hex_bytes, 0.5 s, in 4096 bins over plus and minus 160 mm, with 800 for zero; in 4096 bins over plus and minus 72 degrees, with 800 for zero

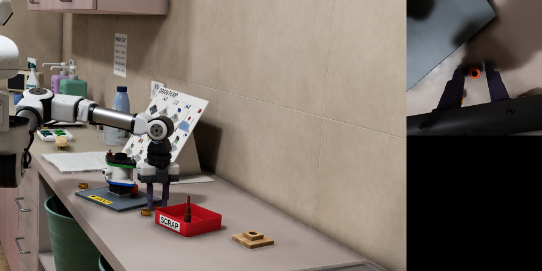R -102 506 1648, 1 100 0, 94 -1 34, 32. Base. Camera 1434, 1 18 98, 100 -6 0

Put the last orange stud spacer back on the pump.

7FD8027AF800800800FFF800800800
